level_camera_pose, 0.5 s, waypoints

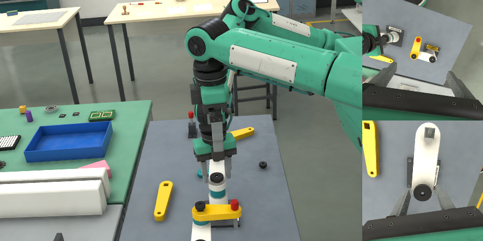R 27 746 1047, 0 100 0, 98 0 20, 55. L 25 488 850, 0 100 0, 5 0 -100, 110. Base. Camera 888, -5 47 88, 100 10 0
R507687512500600500598500520055 L506622462500600500505500400110 B500500500

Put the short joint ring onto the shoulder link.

R507683512500600500597500523062
